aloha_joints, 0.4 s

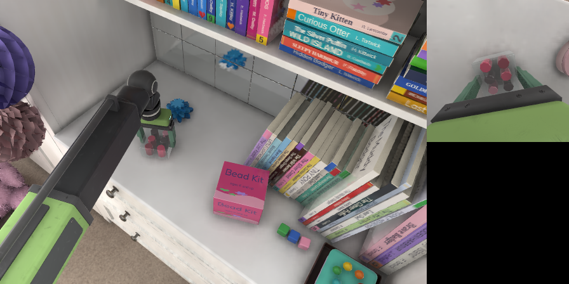R joints -19 227 0 -86 -7, 772 252 30, 6 3 -100, -44 90 0, 90. Torso joints 541. Camera 371 -248 816, 50 35 -79, 58 -81 1
[-0.334, 0.227, 0.006, -1.501, -0.119, 0.81, 0.541]

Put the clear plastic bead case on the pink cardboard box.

[-0.333, 0.227, 0.006, -1.501, -0.119, 0.69, 0.555]
